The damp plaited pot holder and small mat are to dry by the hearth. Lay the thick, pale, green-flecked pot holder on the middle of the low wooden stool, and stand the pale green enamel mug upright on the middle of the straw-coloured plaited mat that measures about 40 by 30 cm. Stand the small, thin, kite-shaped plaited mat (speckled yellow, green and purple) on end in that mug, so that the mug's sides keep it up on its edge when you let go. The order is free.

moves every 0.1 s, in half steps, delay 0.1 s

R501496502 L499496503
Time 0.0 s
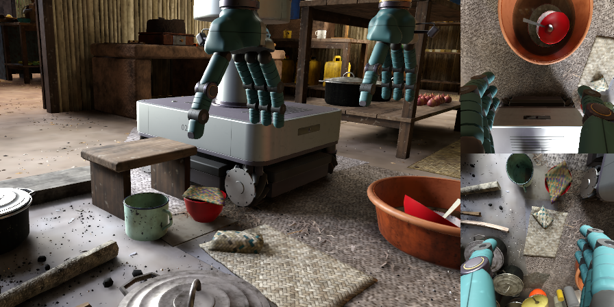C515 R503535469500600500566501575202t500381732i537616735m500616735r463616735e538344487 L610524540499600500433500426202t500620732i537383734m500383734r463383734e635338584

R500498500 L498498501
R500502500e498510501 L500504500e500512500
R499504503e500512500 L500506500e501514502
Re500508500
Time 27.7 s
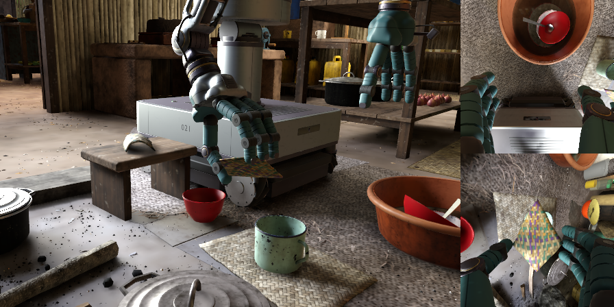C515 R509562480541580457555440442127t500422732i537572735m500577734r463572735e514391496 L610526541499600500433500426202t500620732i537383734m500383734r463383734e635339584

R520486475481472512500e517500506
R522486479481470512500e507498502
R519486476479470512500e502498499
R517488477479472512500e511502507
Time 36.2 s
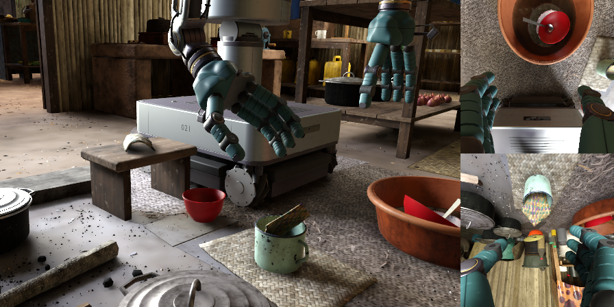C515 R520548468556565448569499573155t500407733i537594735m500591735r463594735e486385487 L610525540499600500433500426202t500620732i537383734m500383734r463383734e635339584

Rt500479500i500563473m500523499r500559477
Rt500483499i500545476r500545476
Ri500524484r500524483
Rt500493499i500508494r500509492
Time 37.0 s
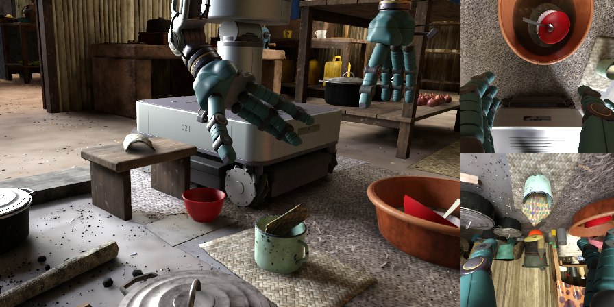C515 R520548469556565448568500573202t500383732i537662709m500614735r463664707e486385487 L610525540499600500433500426202t500620732i537383734m500383734r463383734e635339584

R514502482501476519500t500510500m500488500
R516502479502472523500t500508500m500489500
R520502475501470525500t500507500m500489500
R519504476501468525500t500506500m500489500
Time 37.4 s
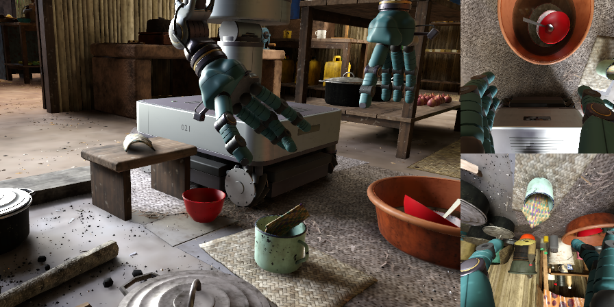C515 R523549465556572458554507584174t500396732i537661709m500599735r463664707e494380485 L610525540499600500433500426202t500620732i537383734m500383734r463383734e635339584

R521502477501468525500t500506500m500489500
R519502478503470525500t500507500m500488500
R521502477501470525500t500508500m500488500
R521504477501470525500t500508500m500488500
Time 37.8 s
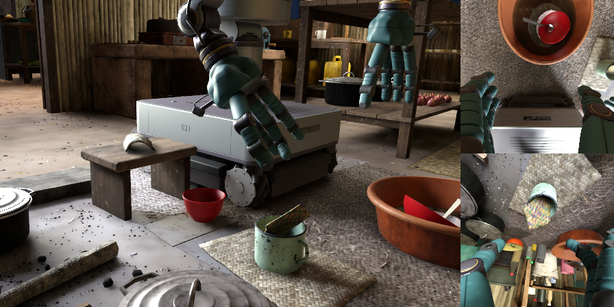C515 R527551461551581471531514594153t500404732i537661709m500585735r463664707e506373484 L610525540499600500433500426202t500620732i537383734m500383734r463383734e635339584

R522504479501470525500t500509499m500488500
R522502479502470527500t500509499m500488500
R523502481502470527500t500509500m500488500
R523504481501470525500t500509500m500488500
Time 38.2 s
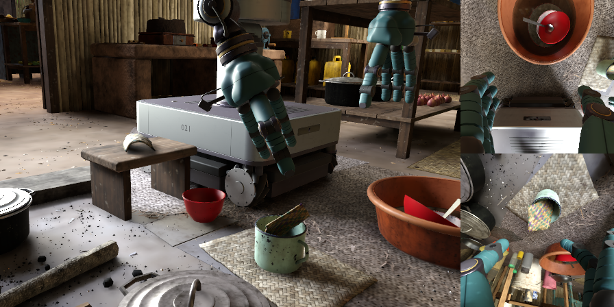C515 R530553456541590483505517598128t500414732i537661709m500570735r463664707e519368485 L610525540499600500433500426202t500620732i537383734m500383734r463383734e635339584

R521506483501470525500t500510500m500488500
R519506482499470526500t500511500m500488500
R521506481498470524500t500511500m500488500
R520508484500470523500t500510500m500488493
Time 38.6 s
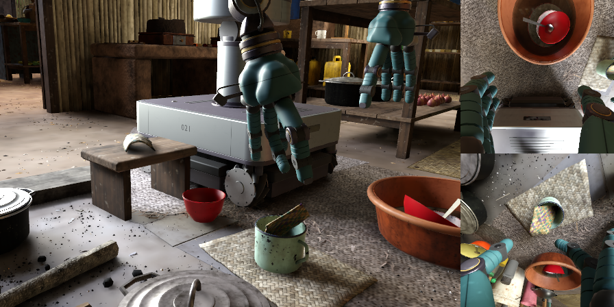C515 R534555453527596491480515597103t500424732i537661709m500556735r463664707e529366489 L610525540499600500433500426202t500620732i537383734m500383734r463383734e635339584

R520510484501470525500t500511500m500488486
R520516484499470526500t500512500m500488480
R522530479498472524500t500512500m500496490
R522546474500474522500t500512500m500497490
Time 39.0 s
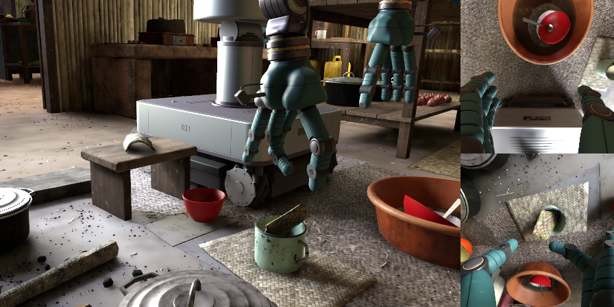C515 R537559448512599497456508590073t500437732i537661709m500539718r463664707e539370496 L610525540499600500433500426202t500620732i537383734m500383734r463383734e635339584

R523546481497478516500t500512495m500498494
R517536489495484510500t500512489
R507520497t500511484 L499496503
Rt500511480
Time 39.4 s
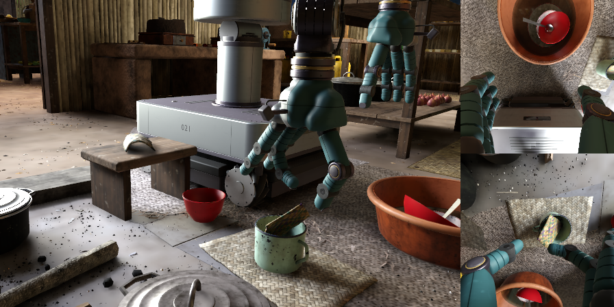C515 R541568444501600498443502582056t500452725i537661709m500536711r463664707e542387508 L610525540499600500433500426202t500620732i537383734m500383734r463383734e635339584

R499498503t500507493i500502498m500498499r500499501
Rt500500506i500499501m500495499r500493506
R499496503500500500500t500497504i500503497m500500501r500501500
Rt500501493m500502501
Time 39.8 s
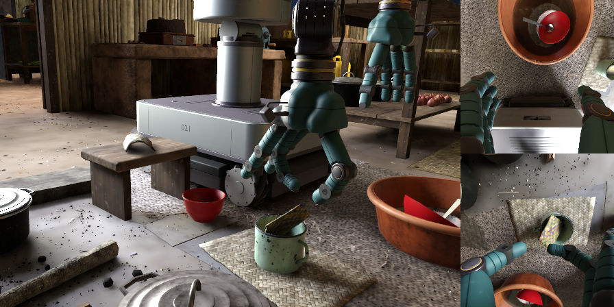C515 R542568444502600497444504582046t500459717i537660711m500534710r463661710e542388509 L610525541499600500433500426202t500620732i537383734m500383734r463383734e635339584

Rt500500496i500503497m500501500r500503498
Rt500501495i500505495m500501500r500502499
Rm500501500
R499502503t500501497i500506494
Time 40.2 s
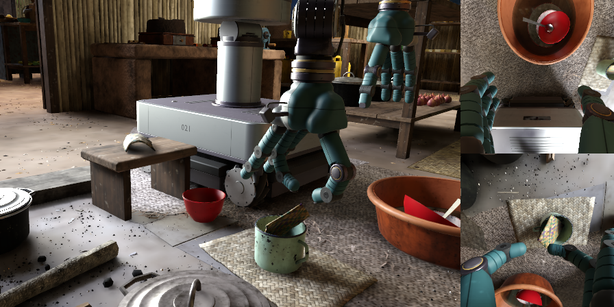C515 R541568444502600497443503582047t500460711i537660711m500535710r463665706e542388509 L610525540499600500433500426202t500620732i537383734m500383734r463383734e635339584

R494518507500502500500t500501498i500506494
R489530511i500504496
R489534511t500500499
R493532509497502499500
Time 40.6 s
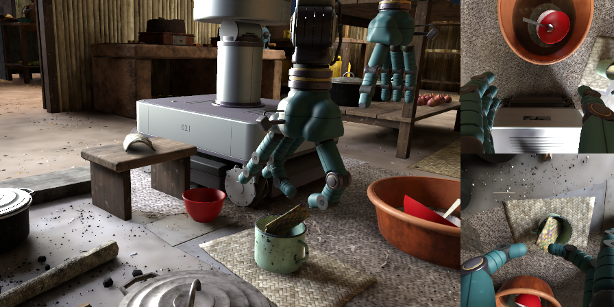C515 R540573446501600498444502583047t500461708i537659711m500536710r463663708e539393510 L610525540499600500433500426202t500620732i537383734m500383734r463383734e635339584

R491534510i500504496e460540509
R490534512i500504496e451534499
R491530510497502499500i500504496e444530493
R494518507i500504496e453522494
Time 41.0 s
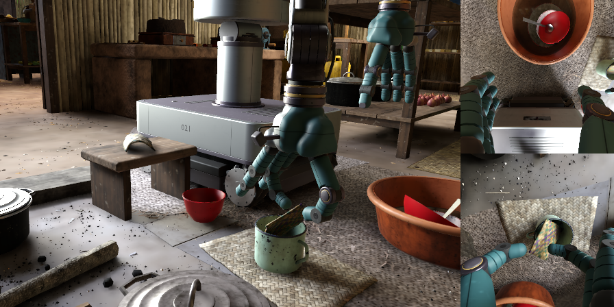C515 R538581448501600497445503583047t500461708i537657713m500536710r463663708e531401512 L610525541499600500433500426202t500620732i537383734m500383734r463383734e635339584

Ri500504496e473514497
R498496501i500504496
Ri500504496
Rt500504500i500510492m500495500
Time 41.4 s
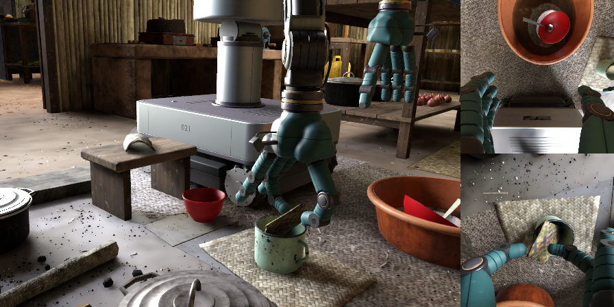C515 R538583448501600497445504584047t500461708i537654715m500536710r463663708e526403511 L610525541499600500433500426202t500620732i537383734m500383734r463383734e635339584

hold
Rt500505500m500495500
Rt500504500m500495500
Rt500504500m500495500
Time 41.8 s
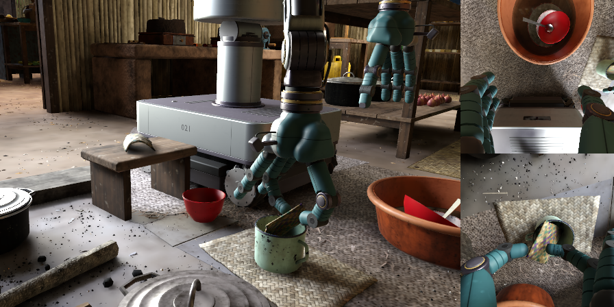C515 R538584448501600497446504584038t500465708i537662709m500531710r463663708e526403511 L610525540499600500433500426202t500620732i537383734m500383734r463383734e635339584

Rm500495500
Rt500503500m500495500
Rt500504500m500495500
Rt500504500m500495500
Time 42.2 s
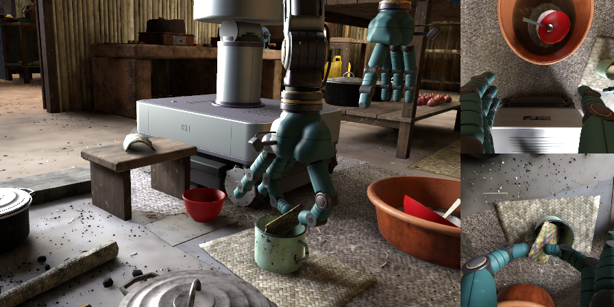C515 R538583448501600497446504584028t500468708i537663708m500525710r463663708e526403511 L610525540499600500433500426202t500620732i537383734m500383734r463383734e635339584

Rt500504499m500495500
Rt500504499m500495500
Rt500504500m500495500
Rt500504500m500499500
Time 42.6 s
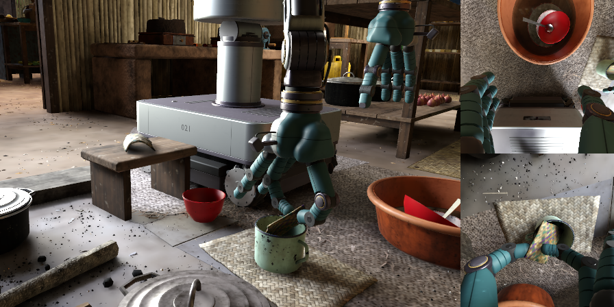C515 R538584448501600497446504584019t500473708i537663708m500520711r463663708e526403511 L610525540499600500433500426202t500620732i537383734m500383734r463383734e635339584

Rt500500499i500501499m500498499r500500499
Rt500501498i500496503m500496497r500496503
Rt500501498i500490509m500495497r500490508
Rt500503498i500487510m500494498r500490508
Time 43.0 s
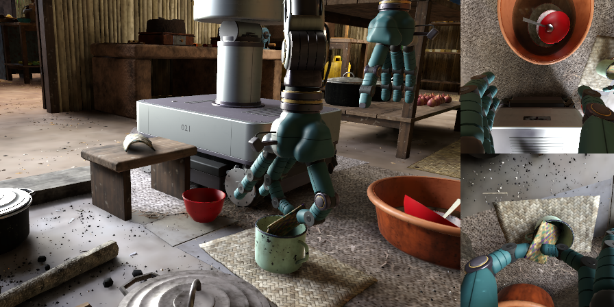C515 R538583448501600497446503584016t500474708i537658712m500518709r463656714e526403511 L610525540499600500433500426202t500620732i537383734m500383734r463383734e635339584

Rt500503499i500490508m500496499r500492506
R496490506500500500500i500491506m500497500r500496503
R487482518503500501500t500503499i500490507m500497500r500497502
R483474528503500503500t500503499i500493505
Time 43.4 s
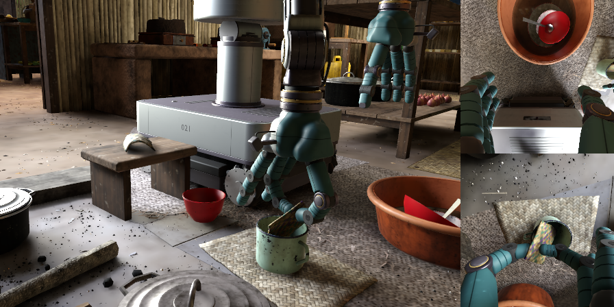C515 R537583449501600497445503584012t500475707i537645722m500515709r463643723e526402510 L610525540499600500433500426202t500620732i537383734m500383734r463383734e635339584

R480470531503500503500i500493504m500497499
R478470532505500502500t500502500i500499501m500497499r500499500
R478472532507500502500t500501502i500525481m500500502r500522483
R481474529508500503500t500504501m500498502
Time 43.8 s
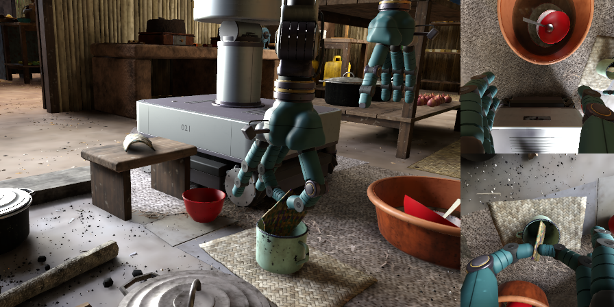C515 R533578455500600499445501584006t500478706i537640726m500512708r463642724e532392505 L610525540499600500433500426202t500620732i537383734m500383734r463383734e635339584

R484476525t500505501m500498502
R489482517t500506501m500496501
R493488509t500501500m500499500
Rt500501499i500498502m500496497r500497503
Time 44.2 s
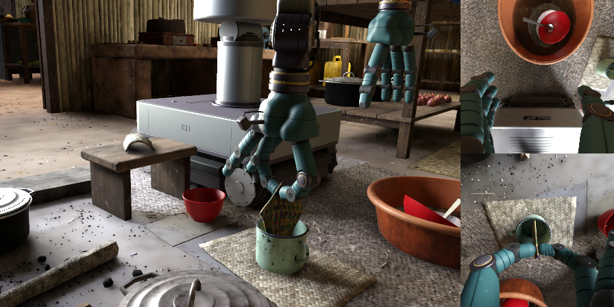C515 R530575459499600501445499584001t500482709i537664707m500512712r463664707e534385501 L610525541499600500433500426202t500620732i537383734m500383734r463383734e635339584

Rt500501497i500491508m500494495r500490508
R499496503503500501500t500502498i500490508m500495496
Rt500503498i500488510m500494497r500490508
Ri500489508r500490507
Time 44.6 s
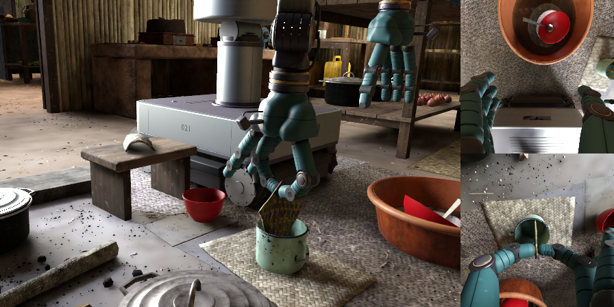C515 R530575459498600502445497584001t500481707i537655715m500510710r463654715e534385501 L610525541499600500433500426202t500620732i537383734m500383734r463383734e635339584

Ri500490507m500495498r500490507
R495498504499500496500i500491506r500489507
R488500509500500489500i500490506r500489507e446492465
R483500513499500485500i500490506r500489506e427490455
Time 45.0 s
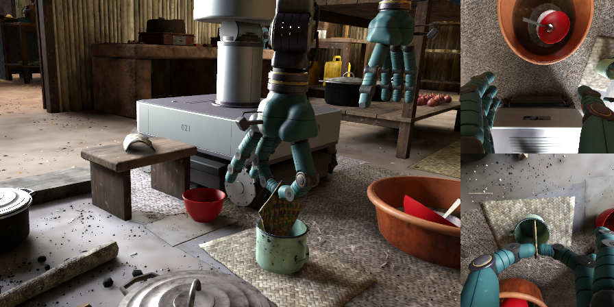C515 R529575460500600502445498584001t500481707i537644723m500510710r463643723e534385501 L610525540499600500433500426202t500620732i537383734m500383734r463383734e635339584

R486500508499502485500i500492505r500489506e433496465
R492502507i500493504r500491505e455506483
R495506504500500496500r500491504e473516497
R499506503e487516505
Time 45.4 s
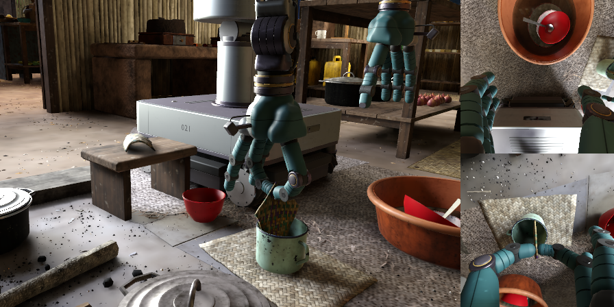C515 R527577462507600502445502584000t500481707i537633729m500510710r463630730e521383494 L610525541499600500433500426202t500620732i537383734m500383734r463383734e635339584

Re496512506
R499498503499502498500e500508504
Rt500503499i500498500r500499500
hold
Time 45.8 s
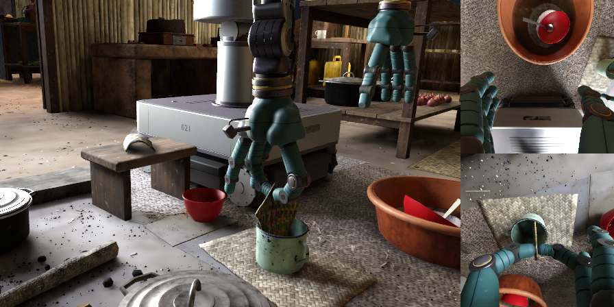C515 R527578462508600501446503584000t500481707i537631730m500510710r463625732e519384494 L610525540499600500433500426202t500620732i537383734m500383734r463383734e635339584

Ri500497501
R499496503t500502500i500500501m500497499
Rt500499500i500501500m500499500r500501500
Rm500501500
Rt500498500m500502500
Rt500498500m500503500
Rt500497500m500503500
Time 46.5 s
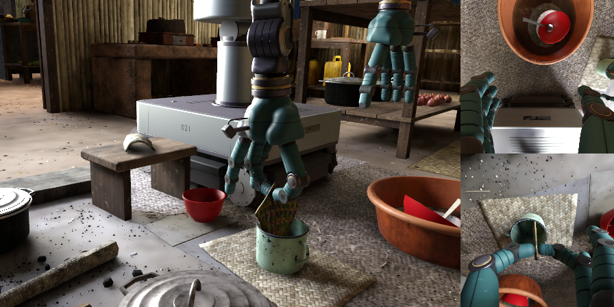C515 R527578462508600501446503584003t500480707i537630730m500512711r463625732e519384494 L610525541499600500433500426202t500620732i537383734m500383734r463383734e635339584

Rt500492500i500514492m500510500r500516492
Rt500494500i500522487r500522488
Rt500497500i500521486r500522487
Ri500516488m500503500r500521486
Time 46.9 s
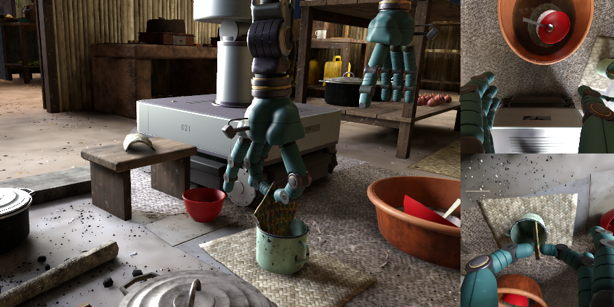C515 R527578462508600501446503584017t500474708i537642724m500520710r463638726e519384494 L610525541499600500433500426202t500620732i537383734m500383734r463383734e635339584

Ri500512490r500517487
Ri500515487r500513490
Ri500512490r500507494
hold
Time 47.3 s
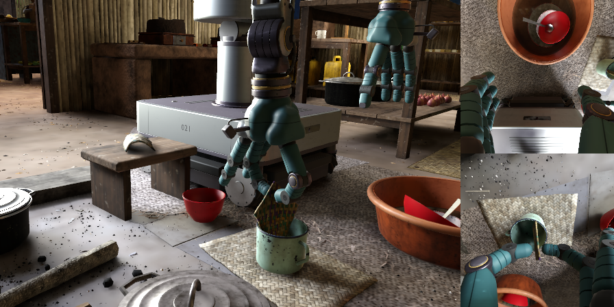C515 R527578462508600501446503584020t500474707i537658712m500522711r463660710e519384494 L610525541499600500433500426202t500620732i537383734m500383734r463383734e635339584

Ri500505495r500501499
Ri500503497r500501499
Ri500503497
R498484501t500495500i500505496m500506500
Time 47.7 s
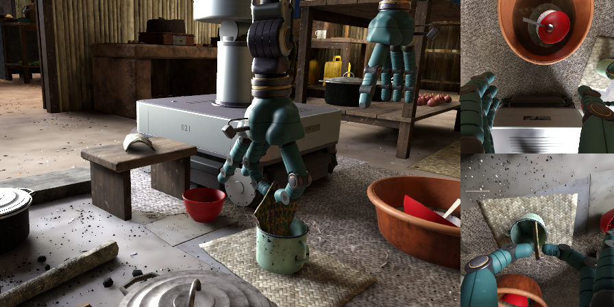C515 R527578462508600501446503584020t500474707i537661710m500522711r463664707e519384494 L610525541499600500433500426202t500620732i537383734m500383734r463383734e635339584

R497466503t500489500m500512500
R496448506t500485505i500502498m500516506
R495440508t500485513m500517516
R495436510t500484523m500518523
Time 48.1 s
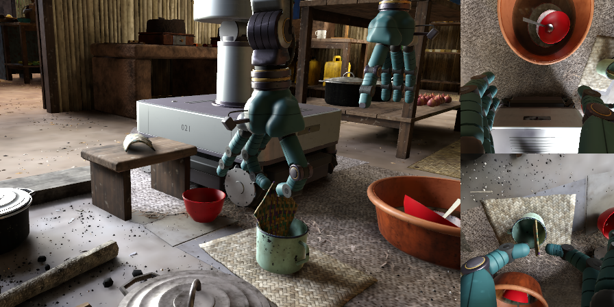C515 R527572462508600500446504584039t500465708i537665706m500533712r463664707e517377489 L610525540499600500433500426202t500620732i537383734m500383734r463383734e635339584

R494430513t500483519m500517517
R489424517t500483511m500517508
R487420518t500483504m500516502
R488428519t500487500m500512500
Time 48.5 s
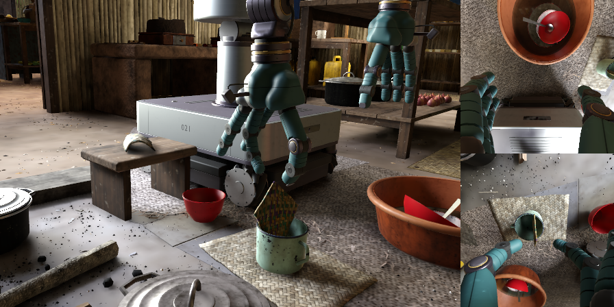C515 R525559464508600499446505584083t500445731i537664707m500556734r463664707e510362480 L610525541499600500433500426202t500620732i537383734m500383734r463383734e635339584

R489444517m500507500
R492464514t500495499
hold
hold
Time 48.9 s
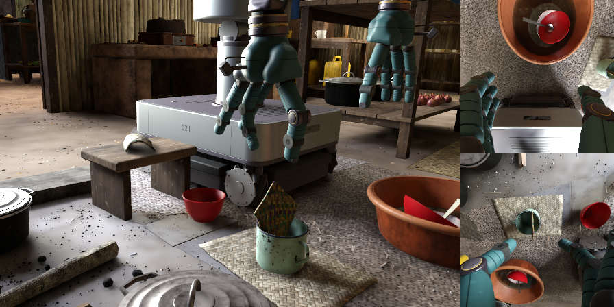C515 R524547467508600500446504584108t500431732i537664707m500567735r463664707e503350476 L610525541499600500433500426202t500620732i537383734m500383734r463383734e635339584

hold
hold
hold
hold
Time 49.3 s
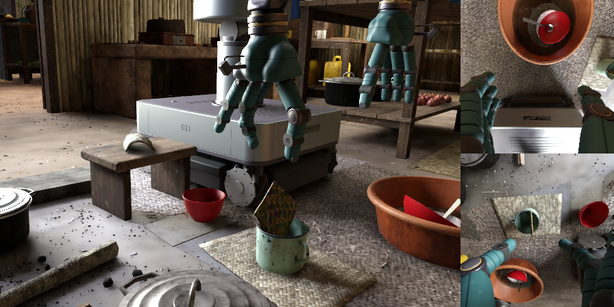C515 R524547467508600501446503584109t500430732i537664707m500567735r463664707e505350476 L610525541499600500433500426202t500620732i537383734m500383734r463383734e635339584

hold
hold
hold
hold
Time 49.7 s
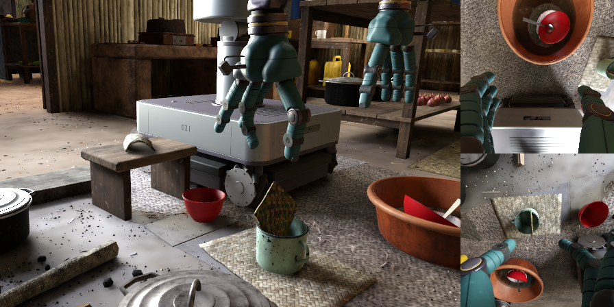C515 R524547467508600501446503584109t500430732i537664707m500567735r463664707e505350476 L610525541499600500433500426202t500620732i537383734m500383734r463383734e635339584

hold
hold
hold
hold
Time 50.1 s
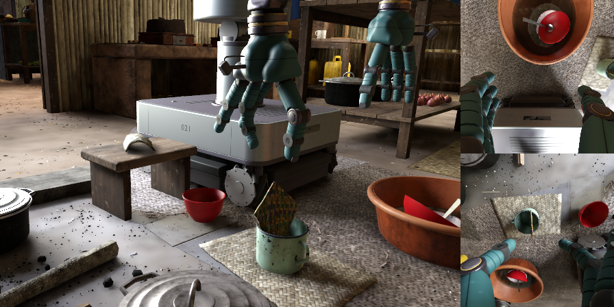C515 R524547467508600501446503584109t500430732i537664707m500567735r463664707e505350476 L610525541499600500433500426202t500620732i537383734m500383734r463383734e635339584

done
